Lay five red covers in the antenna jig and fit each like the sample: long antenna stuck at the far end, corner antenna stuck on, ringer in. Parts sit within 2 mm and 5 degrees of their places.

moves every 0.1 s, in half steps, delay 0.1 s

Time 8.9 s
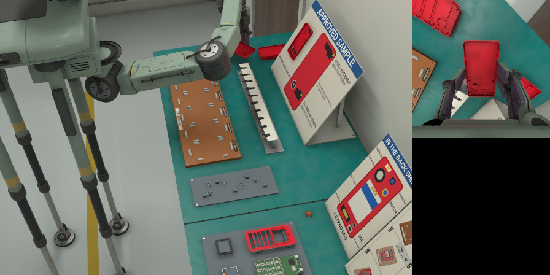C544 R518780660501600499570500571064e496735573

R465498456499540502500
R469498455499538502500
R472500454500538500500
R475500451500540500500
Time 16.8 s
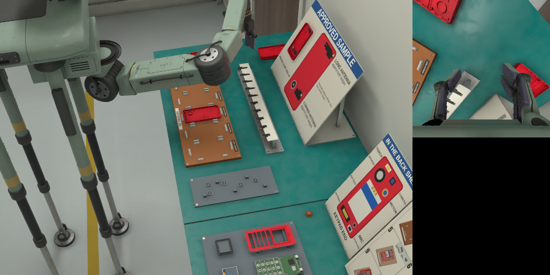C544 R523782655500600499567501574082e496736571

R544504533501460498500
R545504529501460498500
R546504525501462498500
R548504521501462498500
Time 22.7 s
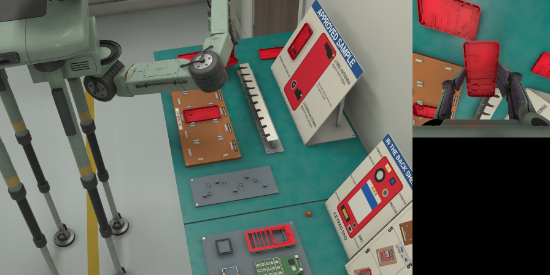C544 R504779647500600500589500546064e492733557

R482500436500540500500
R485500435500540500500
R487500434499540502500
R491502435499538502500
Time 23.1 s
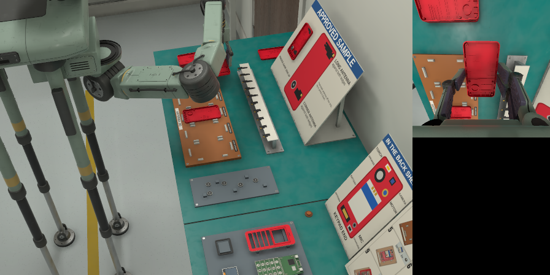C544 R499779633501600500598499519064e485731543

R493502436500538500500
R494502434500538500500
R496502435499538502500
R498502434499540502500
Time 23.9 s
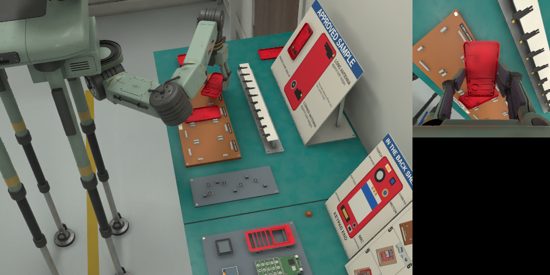C544 R496780604500600500591500459064e466730519

R496504433500540500500
R495504437500538500500
R493506436498538499500
R493506436497538501500
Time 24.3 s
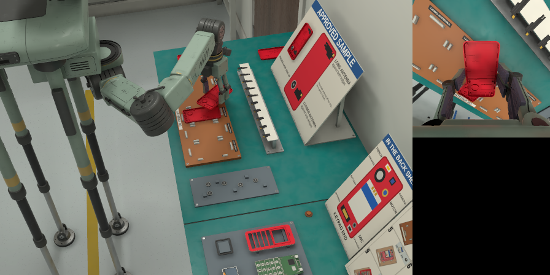C544 R496780590500600501575500434064e454731510

R492506433499540502500
R489508437500540500500
R484510437500540500500
R482510438500538500500
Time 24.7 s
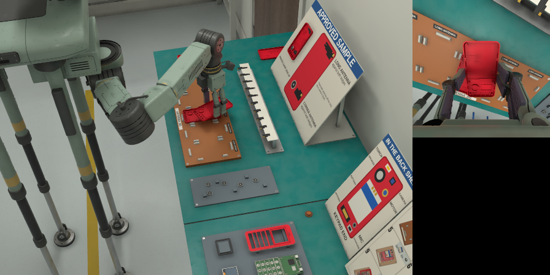C544 R494782578500600500556500417064e440731504

R479512439500538500500
R478518448498538499500
R481522459497536501500
R487524476499522502500
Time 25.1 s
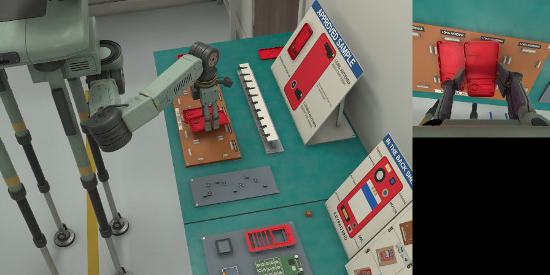C544 R489785564500600500527500404064e426732499

R496520492
R500512500
hold
hold
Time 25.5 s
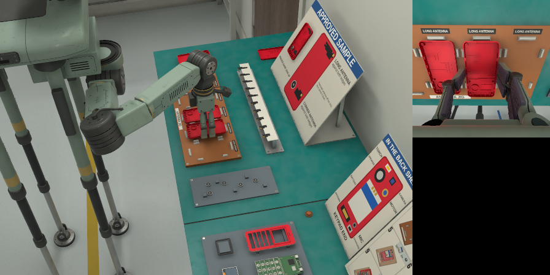C544 R488789561500600500517500401064e423733499

hold
hold
R500504500
R500506500
R499508502
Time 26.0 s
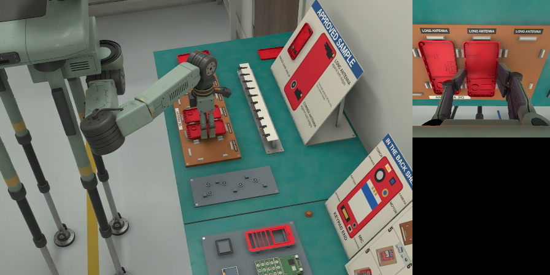C544 R488789561500600500517500402064e423734498

R498510499
R498508499
R501506498500500500510
R500506500499500497507
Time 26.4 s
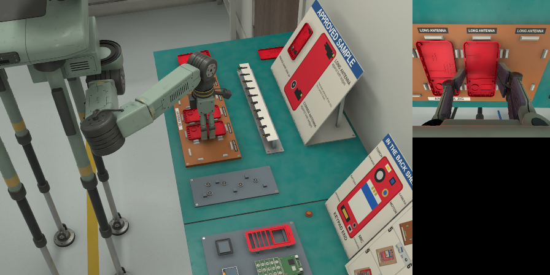C544 R488791561499600500517500401064e423734498

R498504499
hold
R498502499500500500500
R500500500
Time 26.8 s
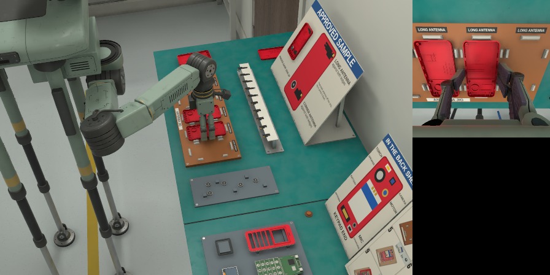C544 R488791561500600500517500401070e422734498

Re503508499
hold
hold
hold
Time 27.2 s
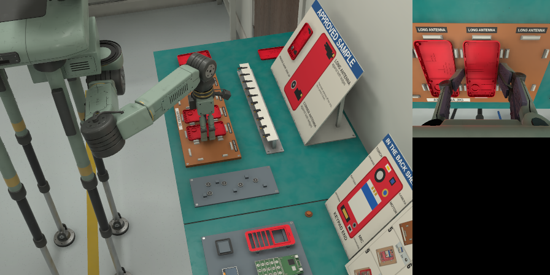C544 R488791561500600500517500401071e423736498

R503486503500494500500
R507472511500484500511
R515472529500474500500
R522480546500466500500
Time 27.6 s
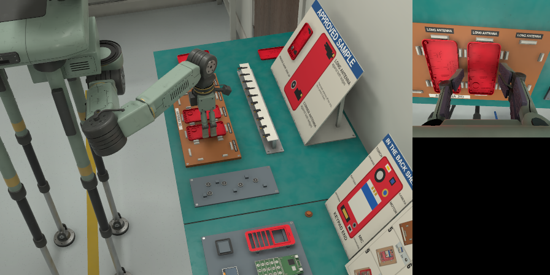C544 R489788562500600500524500403071e424735498

R525486554500462500500
R522488557500460500500
R520490558500460500500
R519492560500462500500
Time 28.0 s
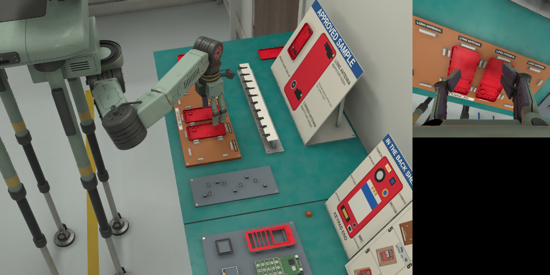C544 R494784574500600500551500414082e437733502

R516494561500462500500
R513496560500460500500
R513494560500460500500
R513494560502462501500
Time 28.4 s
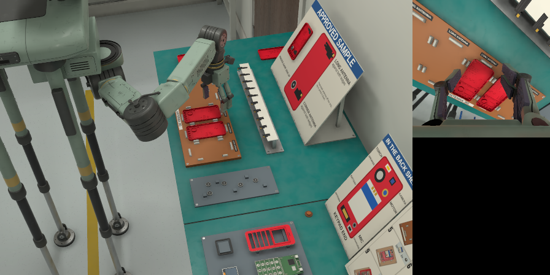C544 R497783587500600499573500432082e451732508

R512496562502462501500
R510498561501462498500
R508496562501460498500
R509496563500460500500
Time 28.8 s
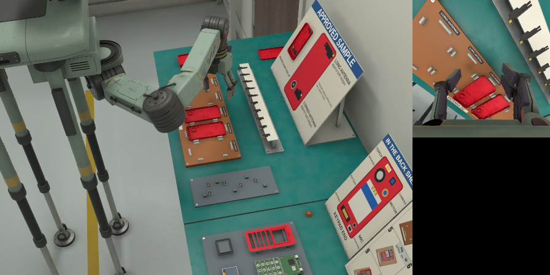C544 R499782600500600500589500455082e463732516

R510498561500460500500
R510498561501460498500
R510498561503460499500
R510498561502462501500
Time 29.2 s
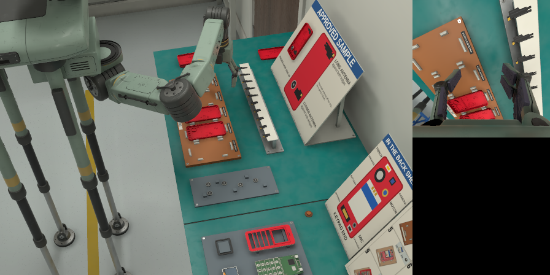C544 R501782613500600499599500483082e474732526

R512498562500462500500
R514498562500460500500
R516498561500460500500
R517500559501462498500
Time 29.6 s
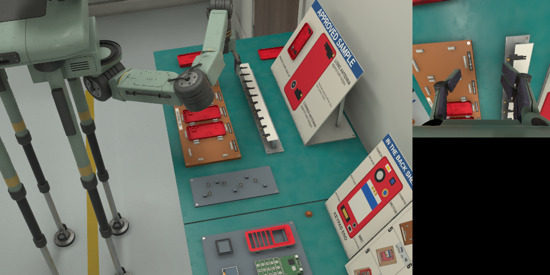C544 R504781624500600499600500509082e483733538

R519500560501462498500
R522500559502460501500
R525500556502460501500
R525500556501462498500
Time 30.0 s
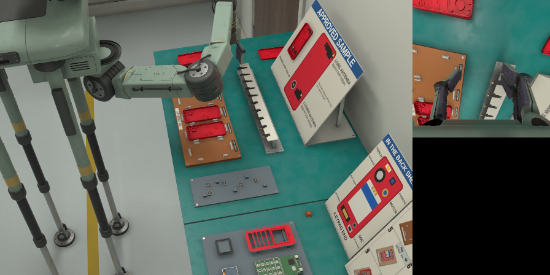C544 R509781638499600500591501540082e490734550

R529502555501462498500
R532502552501462498500
R538502548500462500500
R541502546501460498500
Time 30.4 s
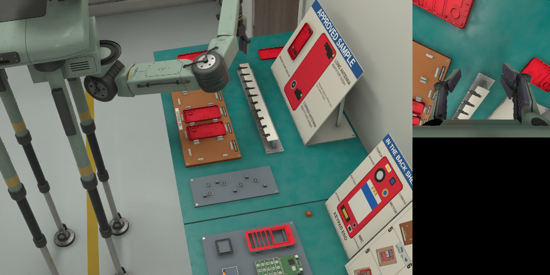C544 R515781649500600500576501564082e494736562

R543502545501460498500
R547504542501460498500
R550504537501460498500
R552504533501462498500
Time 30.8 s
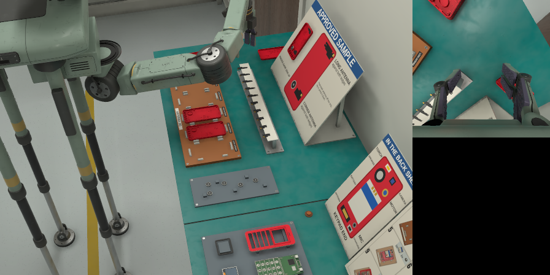C544 R523782658500600499557501582082e497738573

R553504530500462500500
R556506526500460500500
R558508523501460498500
R559508519501460498500
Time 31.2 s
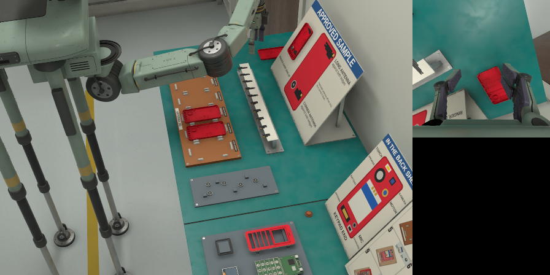C544 R536783665499600499528501596082e498739584

R558508516501462498500
R559512514501462498500
R557516512501462498500
R550520507501464498500
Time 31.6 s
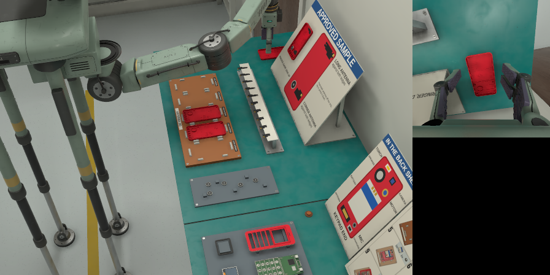C544 R548785668499600499500501600082e498740594

R530520504501474498500
R513518500501486498500
R502512501
hold
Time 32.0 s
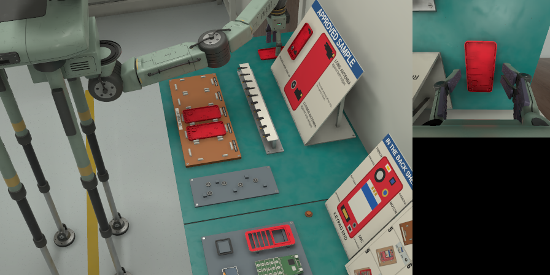C544 R554789669500600500483500599082e497742600

R500500500
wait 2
R501508498500502500500
R501516498500504500500
R501520498
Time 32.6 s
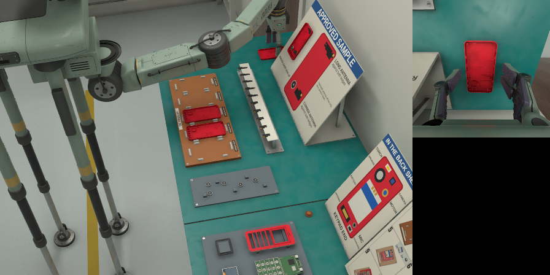C544 R554790669500600500484500599082e497743600

R500516500
R500510500
hold
hold
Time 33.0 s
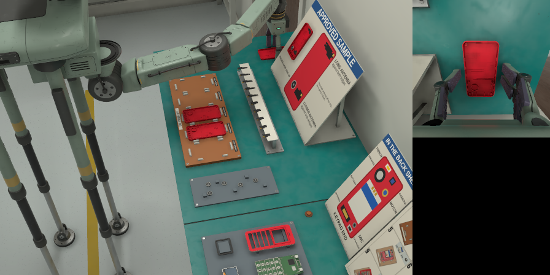C544 R554793669500600500485500599082e498745599

R500500500500500500476
hold
hold
hold
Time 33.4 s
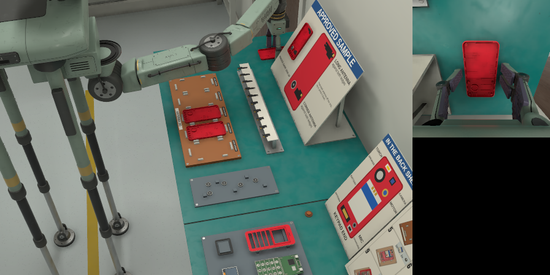C544 R554794669500600500485500599078e498745599

hold
hold
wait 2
R500500500500500500490
hold
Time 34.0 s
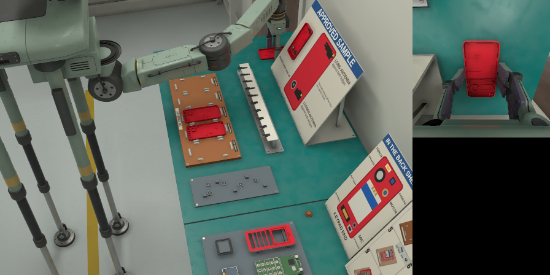C544 R554794669500600500485500599064e498745599

hold
hold
hold
R492482499
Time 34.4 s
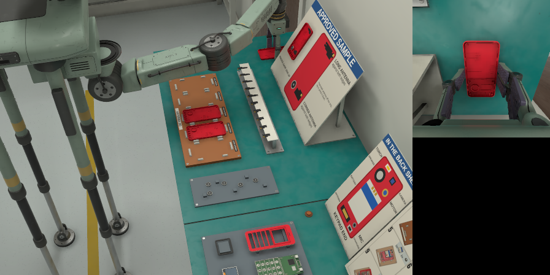C544 R554794669500600500485500599064e498745599

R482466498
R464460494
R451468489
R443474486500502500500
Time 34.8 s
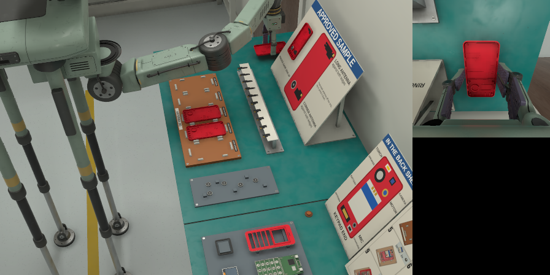C544 R548787668501600500485500599064e498742596

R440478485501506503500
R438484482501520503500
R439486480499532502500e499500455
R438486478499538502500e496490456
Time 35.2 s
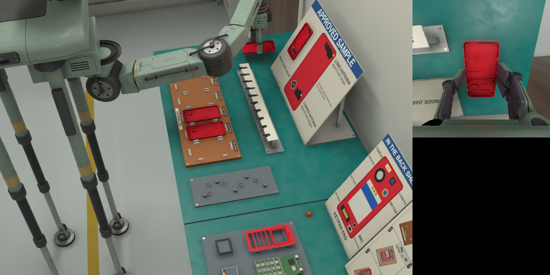C544 R538783665501600500492500600064e498740585

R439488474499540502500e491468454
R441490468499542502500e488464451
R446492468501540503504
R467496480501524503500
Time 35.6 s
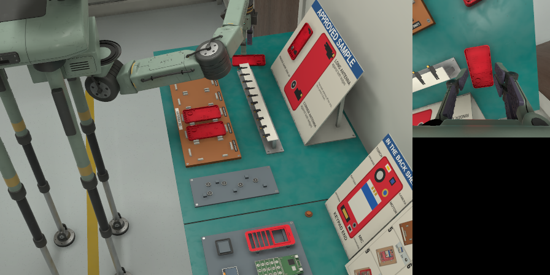C544 R523781659501600500524500597054e496735575

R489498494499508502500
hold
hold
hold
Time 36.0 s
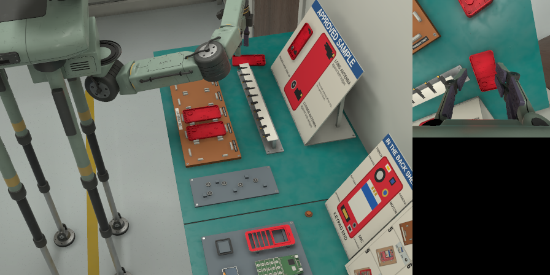C544 R521780657500600500530500595058e496734571

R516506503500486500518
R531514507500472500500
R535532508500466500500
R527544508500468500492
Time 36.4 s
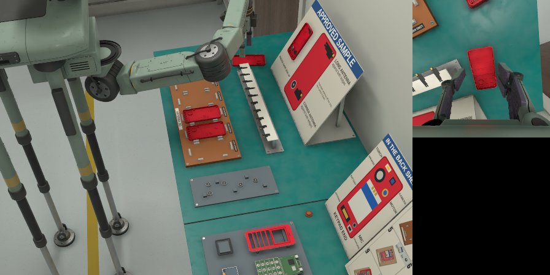C544 R524782658500600500521500598066e496735573

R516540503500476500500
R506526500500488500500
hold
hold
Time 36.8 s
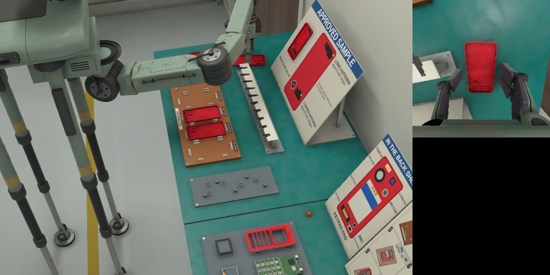C544 R528789659500600500504500600076e497740574

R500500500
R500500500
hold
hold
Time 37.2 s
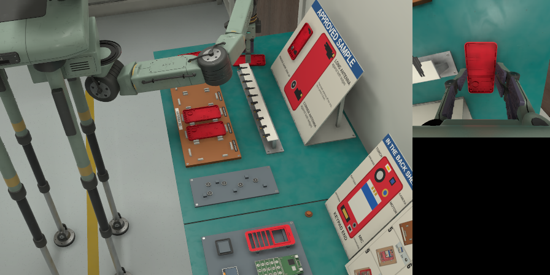C544 R528790659500600500504500600058e497740574

R503508499
R503518499
R503520499
R500514500
R500512500
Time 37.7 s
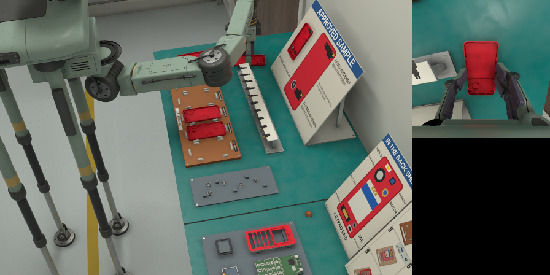C544 R528792658500600500504500600058e498741574

R500514500
hold
hold
hold
R500504500
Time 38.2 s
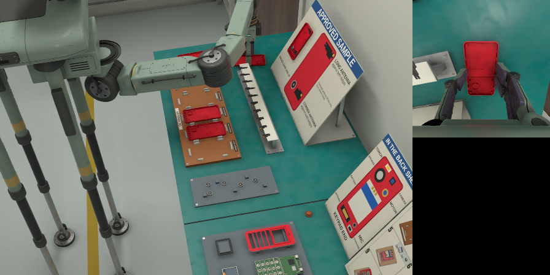C544 R528792658500600500504500600058e498741574

R500498500500498500519
R500496500
hold
hold
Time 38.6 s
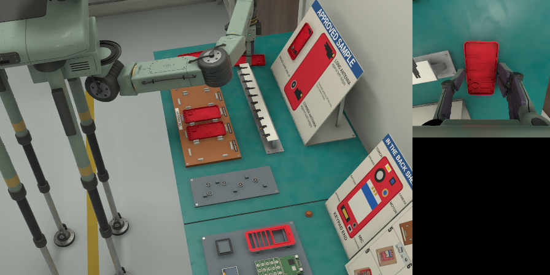C544 R528792658500600500503500600070e498741574

hold
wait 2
R500506500
R500512500
R500512500
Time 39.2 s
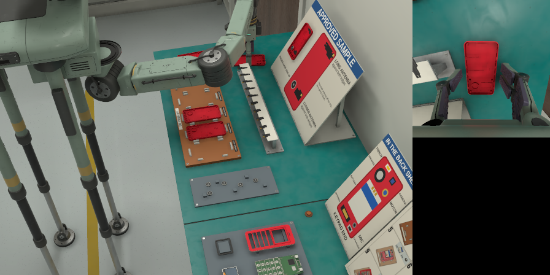C544 R528792658500600500503500600078e498741574

R500508500
hold
hold
R500500500500500500480
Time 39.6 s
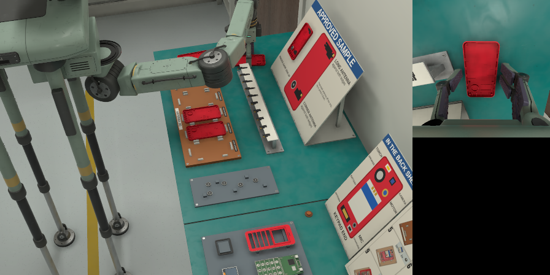C544 R528794658500600500503500600078e498742574

hold
hold
hold
hold
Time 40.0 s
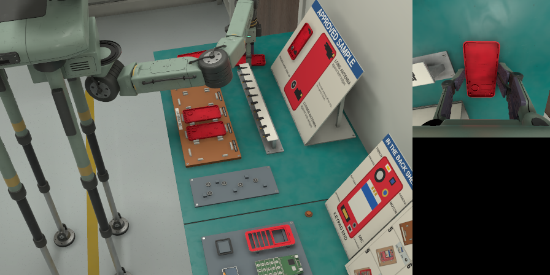C544 R528794658500600500503500600065e498742574

hold
hold
R500500500500500500490
hold
hold
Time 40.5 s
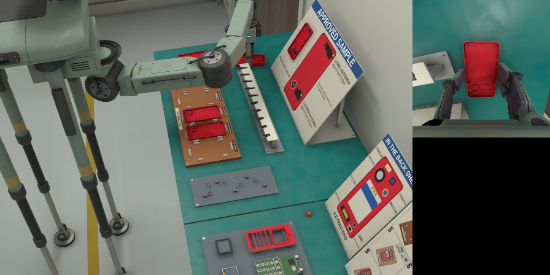C544 R528794658500600500503500600064e498742574

hold
hold
R500480500
R501460498500504500500
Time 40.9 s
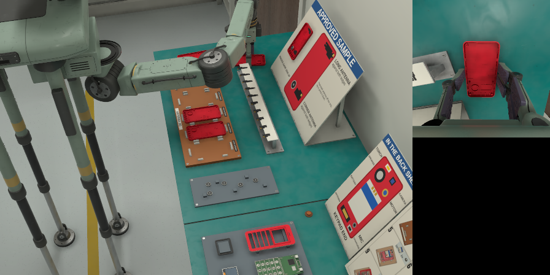C544 R528793658500600500503500600064e498742574

R497446490500518500500
R494448481500532500500
R491454467499538502500
R486462455499540502500
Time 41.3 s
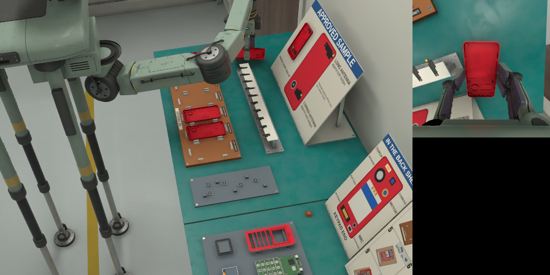C544 R527783656500600500519500598064e497737572

R485472448500540500500
R484478443500540500500
R482484443499540502500
R482488443499540502500
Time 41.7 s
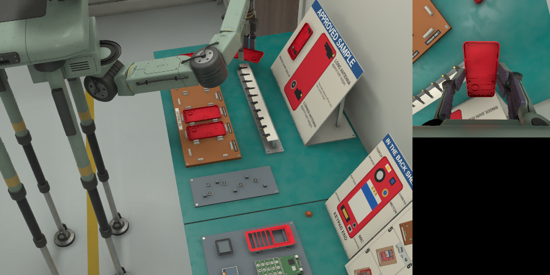C544 R524777646501600500543499590064e493732562

R482492443500538500500
R481492440500540500500
R481494440499540502500
R483496441499540502500
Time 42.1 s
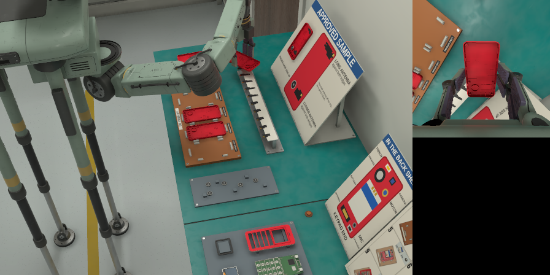C544 R520775632501600501570499571064e488729550

R483498441499540502500
R484498439500540500500
R483500441500538500500
R481502440499540502500
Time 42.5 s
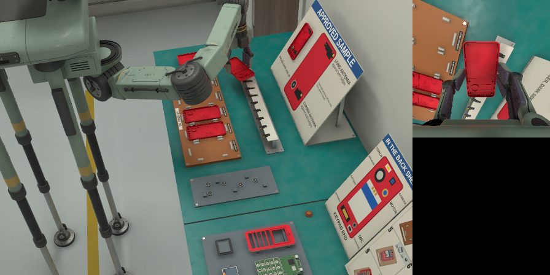C544 R516775619501600501588499548064e481728538

R482502443499540502500
R482502443500538500500
R483502441500538500500
R482502438499540502500
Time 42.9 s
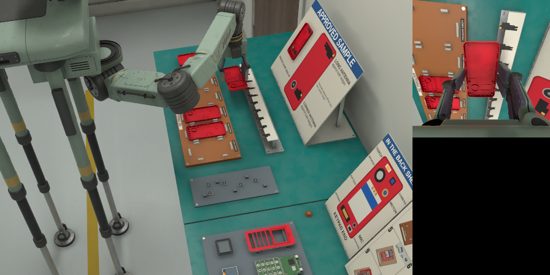C544 R513775609501600501597499524064e473726528

R481504440499540502500
R482506443500538500500
R483506441500540500500
R483506441499540502500
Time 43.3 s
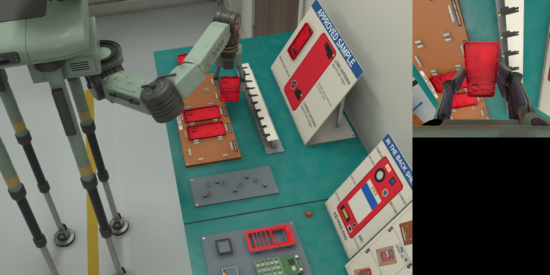C544 R509776596501600501600499495064e462725518

R481506440499540502500
R482506443500538500500
R483506441498540499500
R483508441498540499500
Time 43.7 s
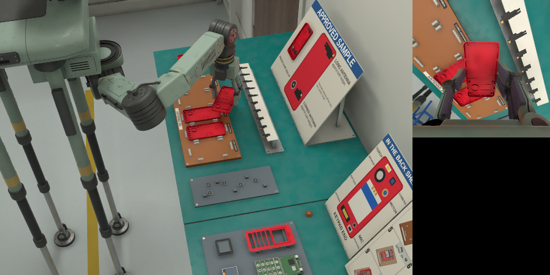C544 R504777582501600501593500463064e450725511

R483508441499540502500
R481510440499540502500
R482510443500538500500
R482510443500538500500
